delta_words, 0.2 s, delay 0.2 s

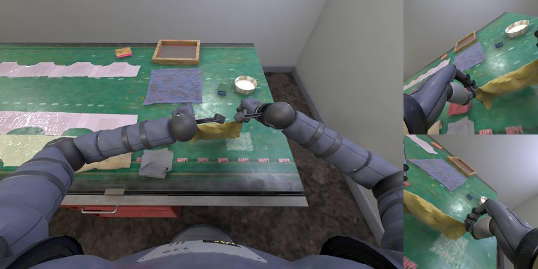R 156 502 428, -11 98 18, -15 -20 97, 0, tips 17 40 123, 24 52 125, 7 51 124, -10 43 56, -22 42 51. L -42 502 399, 5 98 21, 18 19 -96, 0, tips 16 -38 124, 25 -51 126, 6 -52 125, -10 -43 56, -22 -42 51. Base. Head 0 55. Camera 1500, 0 82 57, 100 0 0

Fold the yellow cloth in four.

R left 4 down 2 away 5 tipaway 2 cw 7t500516494i497492497m499492496r500500500l500500500 L left 6 down 2 away 25 tipaway 2 cw 7t501480492i496511496m499509495r500500500l500500500
